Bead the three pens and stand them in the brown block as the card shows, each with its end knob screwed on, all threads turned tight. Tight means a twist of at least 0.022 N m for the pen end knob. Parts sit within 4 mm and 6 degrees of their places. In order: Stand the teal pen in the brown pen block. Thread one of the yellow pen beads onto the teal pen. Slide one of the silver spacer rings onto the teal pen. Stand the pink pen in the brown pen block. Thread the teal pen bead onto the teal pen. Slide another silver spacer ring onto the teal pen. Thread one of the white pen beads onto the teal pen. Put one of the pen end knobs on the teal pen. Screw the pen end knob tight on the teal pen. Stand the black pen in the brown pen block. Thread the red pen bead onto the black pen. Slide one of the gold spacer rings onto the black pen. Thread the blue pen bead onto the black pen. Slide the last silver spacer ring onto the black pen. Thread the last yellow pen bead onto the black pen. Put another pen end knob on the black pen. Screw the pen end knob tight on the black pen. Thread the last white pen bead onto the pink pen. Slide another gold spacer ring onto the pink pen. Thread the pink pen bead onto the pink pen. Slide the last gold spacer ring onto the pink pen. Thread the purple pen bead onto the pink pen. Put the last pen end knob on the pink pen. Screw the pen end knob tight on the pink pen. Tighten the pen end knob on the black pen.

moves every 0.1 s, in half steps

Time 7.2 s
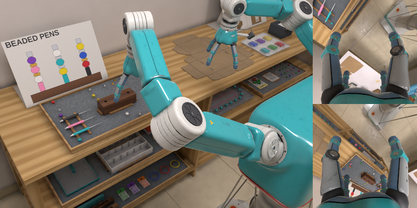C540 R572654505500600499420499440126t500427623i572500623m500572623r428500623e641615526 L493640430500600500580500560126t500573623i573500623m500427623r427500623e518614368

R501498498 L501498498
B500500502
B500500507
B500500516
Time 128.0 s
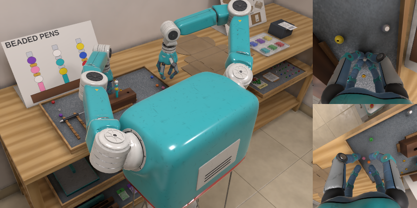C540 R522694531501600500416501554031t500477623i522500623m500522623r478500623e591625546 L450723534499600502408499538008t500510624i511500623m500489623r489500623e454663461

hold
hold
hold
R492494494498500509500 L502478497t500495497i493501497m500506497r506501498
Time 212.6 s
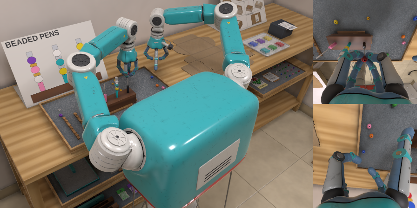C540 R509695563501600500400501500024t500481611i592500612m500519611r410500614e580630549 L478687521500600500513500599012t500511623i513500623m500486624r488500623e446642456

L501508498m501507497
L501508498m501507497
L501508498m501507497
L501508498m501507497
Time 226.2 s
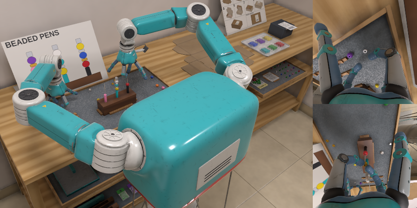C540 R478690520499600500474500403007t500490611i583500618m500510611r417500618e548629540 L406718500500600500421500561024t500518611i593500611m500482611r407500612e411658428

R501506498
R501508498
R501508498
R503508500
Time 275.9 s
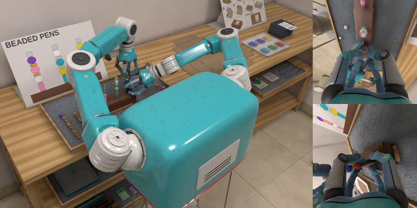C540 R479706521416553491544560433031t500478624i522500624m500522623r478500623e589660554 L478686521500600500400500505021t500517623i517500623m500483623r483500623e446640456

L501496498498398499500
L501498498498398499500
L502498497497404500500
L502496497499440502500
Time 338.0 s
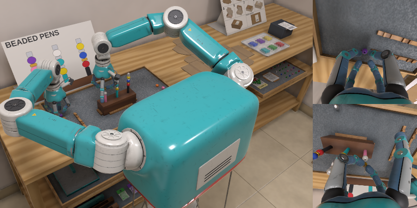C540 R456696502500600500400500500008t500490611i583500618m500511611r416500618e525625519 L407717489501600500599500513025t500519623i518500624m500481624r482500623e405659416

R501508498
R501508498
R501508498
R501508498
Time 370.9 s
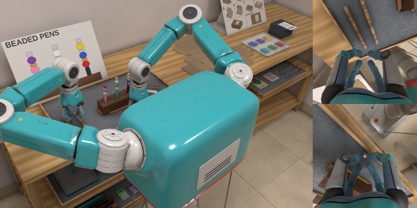C540 R492717495500600500421500439024t500481624i522500623m500519623r481500623e542630537 L431699463500600500554500584024t500519623i519500623m500481623r481500623e401645397

R508510499500498500500i504500499
R506508499i505500500
Ri506500500
Rt500500499i506500501
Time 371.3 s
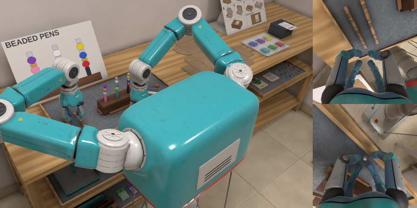C540 R493719495500600500421500438024t500481624i528500623m500519623r481500623e542631537 L431699463500600500554500584024t500519623i519500623m500481623r481500623e401645397

Ri506500500
Ri506500501
hold
Ri503500500
hold
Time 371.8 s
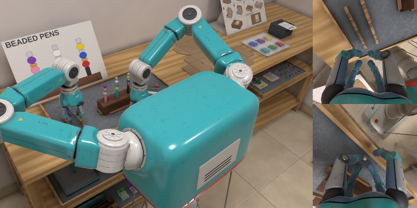C540 R493719495500600500421500438024t500481623i534500623m500519623r481500623e542631537 L431699463500600500554500584024t500519623i519500623m500481623r481500623e401645397

hold
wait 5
R501510498
R501520498
R501520498502502501500
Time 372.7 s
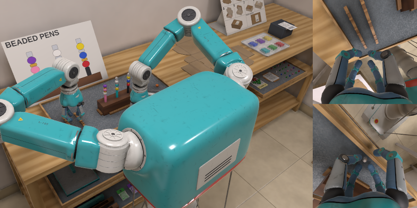C540 R493722495500600500421500438024t500481623i535500623m500519623r481500623e541633537 L431699463500600500554500584024t500519623i519500623m500481623r481500623e401645397

R501512498
hold
R501500498
hold
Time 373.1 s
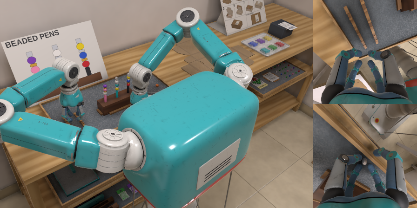C540 R493723495500600500421500439024t500481623i535500623m500519623r481500623e540634537 L431699463500600500554500584024t500519623i519500623m500481623r481500623e401645397

hold
R503498500
hold
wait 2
Rt500504500m500498500
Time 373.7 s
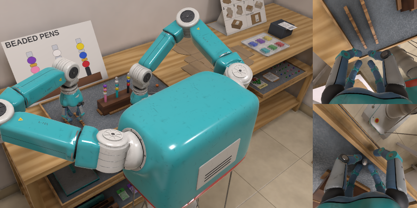C540 R493724495500600500421500439024t500481623i535500623m500519623r481500623e540634537 L431699463500600500554500584024t500519623i519500623m500481623r481500623e401645397

hold
hold
Rt500504500m500498500
Rt500504500
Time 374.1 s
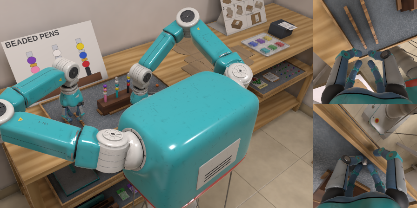C540 R493724495500600500421500439017t500486623i535500623m500517623r481500623e540634537 L431699463500600500554500584024t500519623i519500623m500481623r481500623e401645397

Rt500504500
Rt500504500
Rt500504500m500499500
Rt500504500
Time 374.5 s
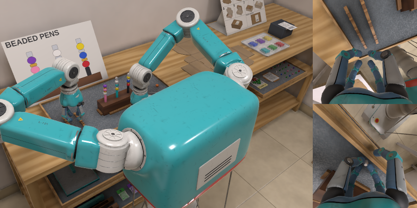C540 R493724495500600500421500439012t500490623i535500623m500516623r481500623e540634537 L431699463500600500554500584024t500519623i519500623m500481623r481500623e401645397

Rt500504499m500498500
Rt500504499
Rt500505498
Rt500504499
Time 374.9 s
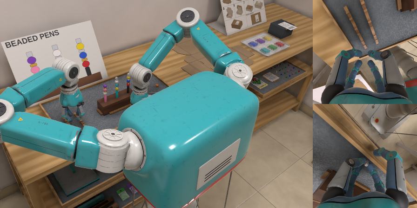C540 R493724495500600500421500439009t500494623i535500623m500516623r481500623e540634537 L431699463500600500554500584024t500519623i519500623m500481623r481500623e401645397

Rt500504499
R500496500t500504499
R500492500
R501484498t500504498
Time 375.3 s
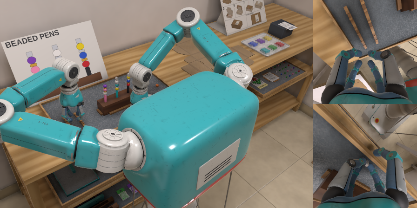C540 R493723496500600500421500439009t500495623i535500623m500517624r481500623e541634537 L431699463500600500554500584024t500519623i519500623m500481623r481500623e401645397

R501478498500496500500t500503498
R501478498500492500500t500501498
R500482500500486500500
R498490503500478500500
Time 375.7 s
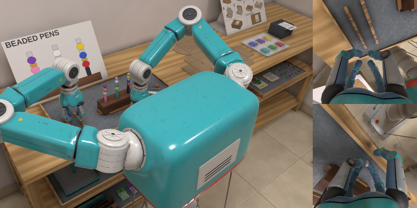C540 R493719496500600500426500433009t500495622i535500623m500517624r481500623e542632538 L431699463500600500554500584024t500519623i519500623m500481623r481500623e401645397

R495494506500470500500e502502501
R496496509500466500500e503502502
R494496511500464500500e503502502
R494496511500464500500
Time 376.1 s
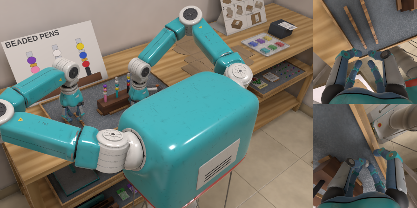C540 R492719498500600500446500416009t500495622i535500623m500517624r481500623e543632538 L431699463500600500554500584024t500519623i519500623m500481623r481500623e401646397

R496498509500464500500
R494498508500464500500
R493498510500464500500
R494498511500464500500
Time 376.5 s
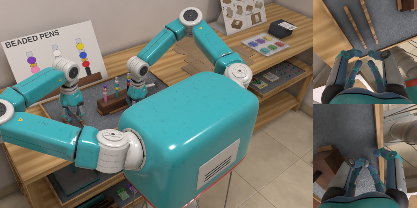C540 R490719500500600500471500404009t500495622i535500623m500517624r481500623e543634539 L431699463500600500554500584024t500519623i519500623m500481623r481500623e401646397

R497500508500470500500
R496500505500478500500
R499498502500486500500
R500498500502492501500
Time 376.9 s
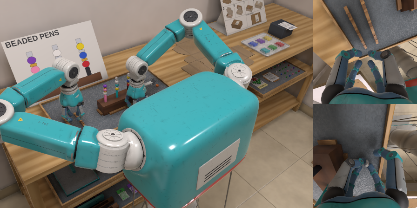C540 R489719501500600500486500401009t500495622i535500623m500517624r481500623e544636540 L431699463500600500554500584024t500519623i519500623m500481623r481500623e401646397

R500502500500492500500
R501510498500490500500
R501516498500490500500
R501514498
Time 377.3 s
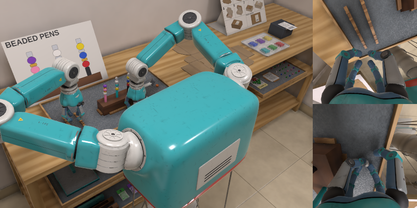C540 R489722501500600500492500400009t500495622i535500623m500517624r481500623e543638540 L431699463500600500554500584024t500519623i519500623m500481623r481500623e401646397

R503510500
R503506500
R501502498
R500500500
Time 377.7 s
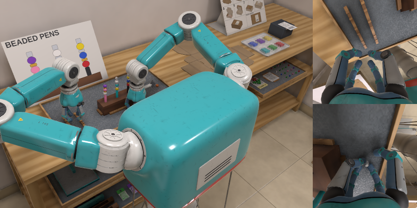C540 R489723502500600500492500400009t500494622i535500623m500517624r481500623e543639541 L431699463500600500554500584024t500519623i519500623m500481623r481500623e401646397

R500500500
Rt500501500
hold
Rt500502500
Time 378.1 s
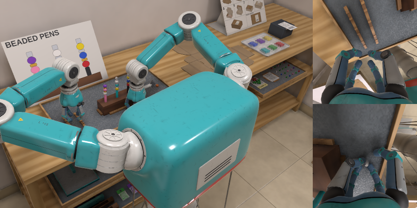C540 R489723502500600500492500400009t500494623i535500623m500517624r481500623e543639541 L431699463500600500554500584024t500519623i519500623m500481623r481500623e401646397

Rt500503500
hold
R501498498t500503499
hold
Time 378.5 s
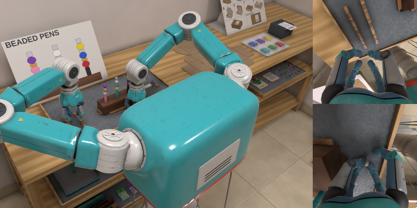C540 R489723502500600500492500400009t500494624i535500623m500517624r481500623e543639541 L431699463500600500554500584024t500519623i519500623m500481623r481500623e401646397

Rt500502498
Rt500499499
Rt500498499
Rm500498499
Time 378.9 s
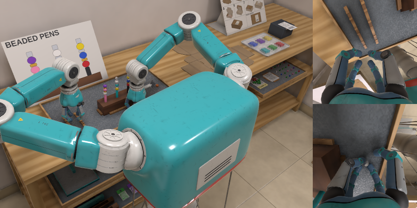C540 R489723501500600500492500400010t500492623i535500623m500516624r481500623e543639541 L431699463500600500554500584024t500519623i519500623m500481623r481500623e401646397

Rt500501500m500499500
R500496500t500501500i501500500m500502500r499500500
Rt500499500i503500500m500503500r497500500
Rt500498500i504500500m500505500r496500500
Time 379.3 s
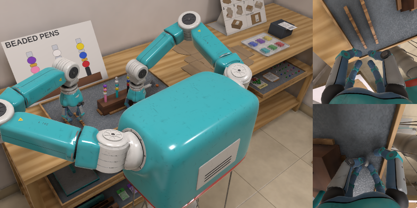C540 R489723502500600500492500400012t500492623i536500623m500518624r480500623e543639540 L431699463500600500554500584024t500519623i519500623m500481623r481500623e401646397

Ri501500500r499500500
Rt500491500i498500500m500501500r502500500
Rt500490500i495500500
Rt500492500i494500500
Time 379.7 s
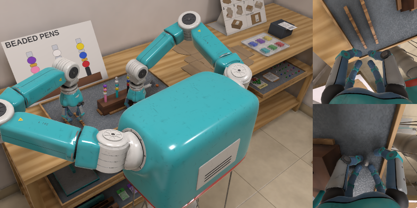C540 R489723502500600500492500400021t500485623i535500623m500520624r480500623e543639540 L431699463500600500554500584024t500519623i519500623m500481623r481500623e401646397

R501498496i493500500
R502496494i493500500
R502496491i493500500
Ri492500500
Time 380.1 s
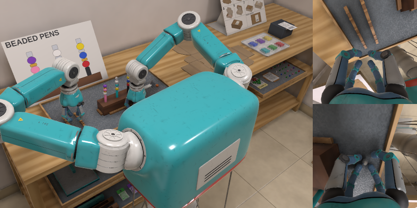C540 R489723500500600500492500400024t500482623i527500623m500519624r481500623e542639540 L431699463500600500554500584024t500519623i519500623m500481623r481500623e401646397

Ri492500500
Ri493500500
hold
hold
hold
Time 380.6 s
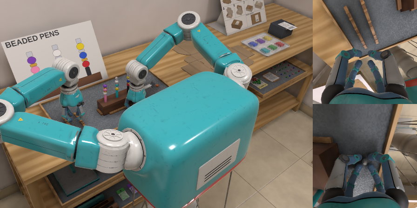C540 R489723500500600500492500400024t500482623i519500623m500519624r481500623e542639540 L431699463500600500554500584024t500519623i519500623m500481623r481500623e401646397

Rt500505500i495500500m500494500r504500500 L505496506504494495500t500504500i504500500m500496500r497500500
L510492513510488490500
Rt500505500i495500500m500494499r505500500 L516490519514482485500m500497500r497500500
Rt500505500i495500500m500493499r505500500 L518492523517478480500
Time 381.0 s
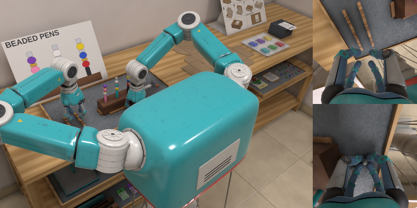C540 R489723500500600500492500400015t500486623i515500623m500515624r485500623e542639540 L433698466507600507547491588031t500522623i522500623m500478623r479500623e400646396

Rt500505500i495500500m500494500r505500500 L517492528518476479500
Rt500505500i495500500m500495500r505500500 L517492528518476479500
Rt500500499i494500500m500500499r505500500 L520492527518476479500
R502496497t500500499i494500500m500500499r501500500 L521496526518476479500
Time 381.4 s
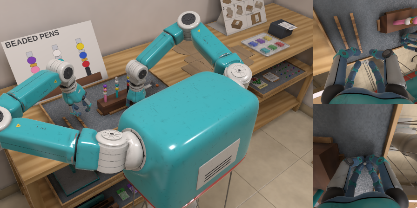C540 R489723500500600500492500400009t500489624i511500624m500512624r488500624e542639540 L437697472520595523527473592031t500522623i522500623m500478623r478500623e400649393

R502484497t500505497i495500497m500493496r505500497 L520496527518476479500
R498468499t500509496i492500494m500488495r509500494 L520496527518476479500
R493444500500504500500t500508497r510500494 L520496527518476479500
R483420500500510500500i492500495m500490496 L520498527518476479500
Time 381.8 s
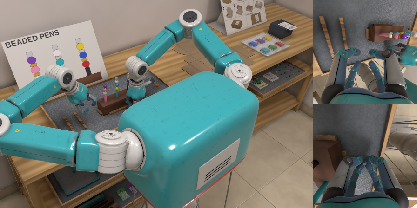C540 R489717500500600500491500400007t500490623i510500623m500511623r489500623e543635540 L442697479529587540504457590031t500522623i522500623m500478623r478500623e399653391

R470408500500514500500e502454484 L519498524517476480500
R460408500500516500500e492456477 L519500524517476480500
R451412498500516500500e483464472 L520502527518476479500
R444416498500516500500e474472468 L521502528518476479500
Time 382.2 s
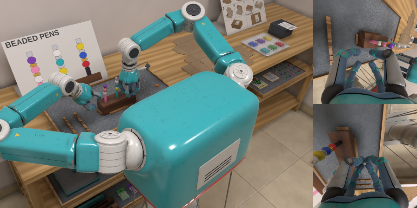C540 R482699500500600500481500402007t500490623i510500623m500511624r489500623e542626535 L446697485532577554484448584031t500522623i522500623m500478623r478500623e399658390

R437420500500516500500e466478462 L520502527518476479500
R430426500500514500500e458484456 L521504526518478479500
R420444500500514500500 L521506526517478480500
R418462499502514501500 L518508523516478482500
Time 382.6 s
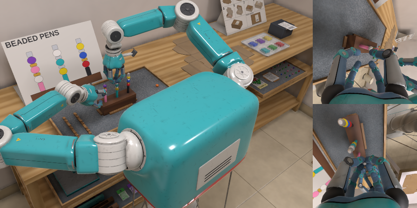C540 R467683501500600499470499405007t500490623i510500623m500511624r489500623e533623526 L450698492533564570461442571031t500522623i522500623m500478623r478500623e399665390

R436488499502512501500 L514508515514482485500e505540504
R457504500502508501500 L510504507510488490500
R477508500502504501500 L506502505506494495500
R490506500 L502502501502496497500
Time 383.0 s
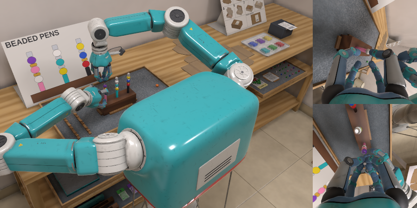C540 R454682501500600500463500407007t500490623i510500623m500511624r489500623e525626519 L452700495530553579447440560031t500522623i522500623m500478623r478500623e400672391

R496502499500502500500 L501500498
hold
hold
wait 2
R503498500
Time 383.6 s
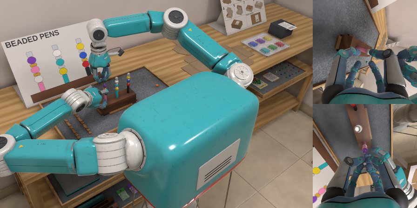C540 R453682501500600500462500407007t500490623i510500623m500511624r489500623e524627518 L452700495529553580446440560031t500522623i522500623m500478623r478500623e400673391

R507502500
R510504503
R510504503
R509504502
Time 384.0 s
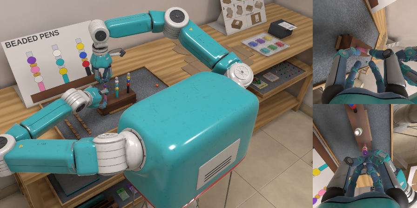C540 R455684501500600500462500408007t500490623i510500623m500511624r489500623e525627520 L452700495529553579446440560031t500522623i522500623m500478623r478500623e400673391

R509502502
R509504502
R507506500
R503506500
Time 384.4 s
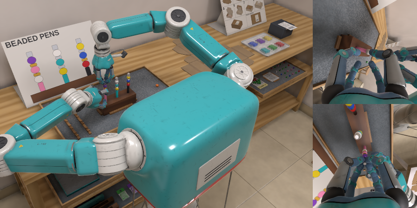C540 R456685502500600500462500408007t500490623i510500623m500511624r489500623e526627522 L452700495529553579446440560031t500522623i522500623m500478623r478500623e400673391

R501506498m499490495
R501506498
Rm499490495
Rm499490495
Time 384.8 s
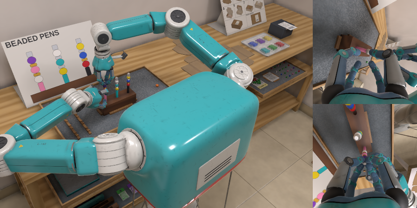C540 R456687502500600500462500408007t500490623i510500623m500510624r489500623e526628522 L452700495529553580446440560031t500522623i522500623m500478623r478500623e400673391

Rm499490495
Rm499490495
R501498498502520501500m499490495
R501498498502558501500m499490495
R501498498502586501500m499490495
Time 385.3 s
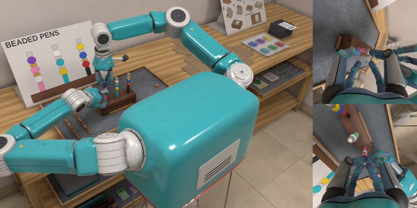C540 R456687502500600500444500417007t500490623i510500623m500510623r489500623e526627522 L452700495529553579446440560031t500522623i522500623m500478623r478500623e400673391

R501498498500594500500i493500496m499490495
R501500498500594500500m499490495
R500498500502594501500m499490495
R498498499502594501500m498490495
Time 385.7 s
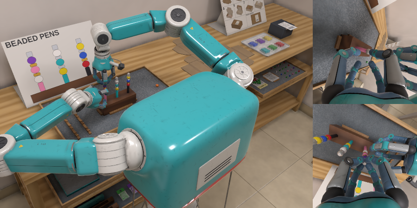C540 R456687502500600501402500482007t500490623i510500623m500510623r489500623e526625520 L452700495529553580446440560031t500522623i522500623m500478623r478500623e400673391

R500498497499594502500m498490495
R501498498499594502500m498490495
R502498501500594500500m498490495
R501498498500594500500m498490495
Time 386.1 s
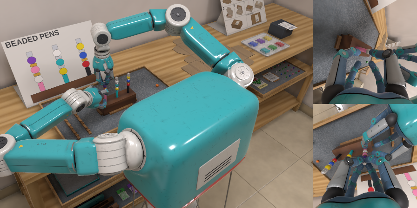C540 R456687502500600500414500551007t500490623i510500623m500510623r489500623e526623519 L452700495529553579446440560031t500522623i522500623m500478623r478500623e400673391

R501498498502594501500m498490495
R501498498502594501500m498490495r510500495
R501498498499594502500m498490495
R501498498499594502500m498490495
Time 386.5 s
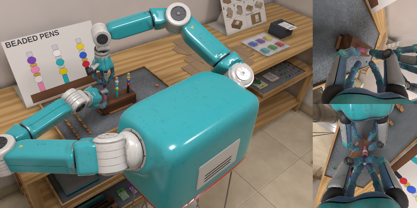C540 R456687502500600500468500595007t500490623i510500623m500510623r489500623e526621517 L452700495529553580446440560031t500522623i522500623m500478623r478500623e400673391

R502498501502594501500i493500497m498490496
R501498498502594501500m498490495
R501498498500594500500m498490495
R501500498500594500500m498490495
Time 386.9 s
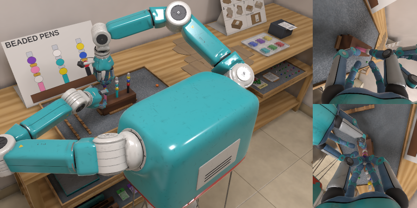C540 R456687502500600500538500592007t500490623i510500623m500510624r489500623e526618515 L452700495529553580446440560031t500522623i522500623m500478623r478500623e400673391

R501500498500594500500m498490495
R501500498500594500500m498490495
R501500498502574501500m498490495
R501498498502536501500m498490495
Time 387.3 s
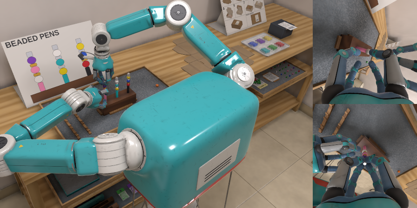C540 R456687502500600501583500555007t500490623i510500623m500510624r489500623e526616512 L452700495529553580446440560031t500522623i522500623m500478623r478500623e400673391

Rm498490495
Rm498490495
Rm498490495
R501500498500496500500t500503499i496500499m499495498r505500498e499496494 L500500503
R501500498500490500500t500501500i499500500m500499500r501500500 L501504506
